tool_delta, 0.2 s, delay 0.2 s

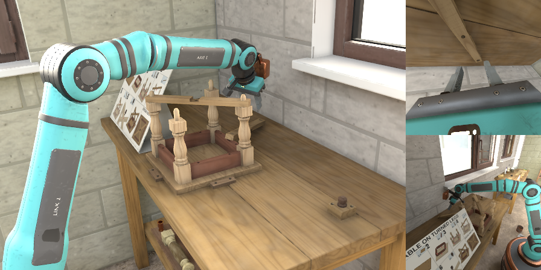R 142 444 1323, 20 87 45, -80 -12 59, 48. Base. Camera 570, -3 39 92, 100 7 0

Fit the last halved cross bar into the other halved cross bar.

R518497537490502488500 B500500500
